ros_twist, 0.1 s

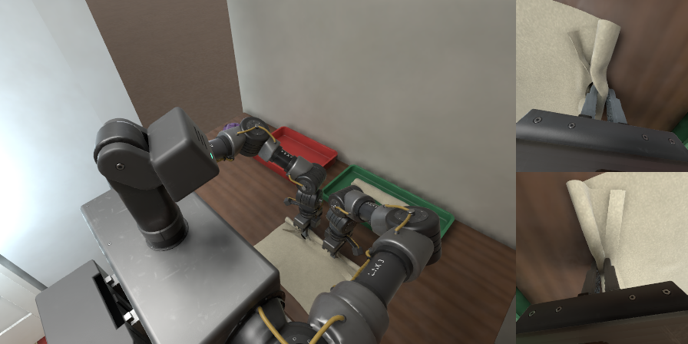R 506 -61 837, 0 0 -100, -100 -1 0, 9. L 506 69 840, 0 0 -100, 100 1 0, 17. Base. Camera 10 -310 1755, 44 58 -68, 73 -67 -9

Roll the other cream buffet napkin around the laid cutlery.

right_twist: {linear: {x: 0.000, y: 0.000, z: 0.000}, angular: {x: 0.00, y: 0.00, z: 0.00}}
right_gripper: {position: 0.009}
left_twist: {linear: {x: 0.000, y: 0.000, z: 0.000}, angular: {x: 0.00, y: 0.00, z: 0.00}}
left_gripper: {position: 0.015}
cmd_vel: {linear: {x: 0.000, y: 0.000}, angular: {z: 0.00}}
